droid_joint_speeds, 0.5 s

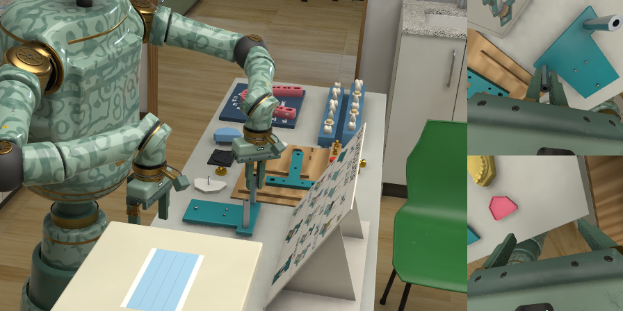R joints 70 64 -72 125 116 -113 96, 381 -279 121, 0 0 -100, 0 -100 0, 110. L joints 83 23 -91 91 110 -102 55, 477 78 78, 0 0 -100, -72 -69 0, 15. Torso joints 364. Base. Camera 1062 -1510 974, -34 83 -44, 92 40 4

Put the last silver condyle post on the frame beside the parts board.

[0.00, 0.00, 0.00, 0.00, 0.00, 0.00, 0.00, 0.00, -0.04, -0.01, 0.00, -0.03, -0.05, 0.03, -0.03, 1.00, 0.000, 0.000, 0.000, 0.000]
